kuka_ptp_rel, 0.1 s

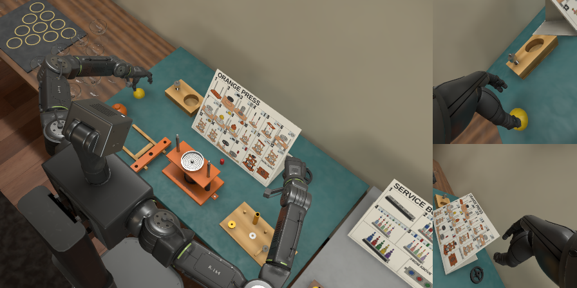R joints 67 87 -61 111 107 -34 -19, 543 -318 377, 34 24 -91, 75 52 42, 19, tips 12 18 104, 13 61 105, 5 36 62, -8 33 56, -18 33 50. L joints 79 64 -115 71 103 -18 -7, 585 448 92, 0 -1 -100, -99 15 0, 64, tips 13 -1 105, 20 -78 106, 5 -78 105, -8 -34 55, -18 -33 50. Torso joints 799. Base. Camera -141 -567 1622, 41 32 -85, 68 -73 5

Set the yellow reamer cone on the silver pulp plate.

L: PTP_REL {A1 -2.71, A2 -0.63, A3 2.47, A4 -1.82, A5 2.31, A6 0.44, A7 -3.23}
L: GRIP(63.6)
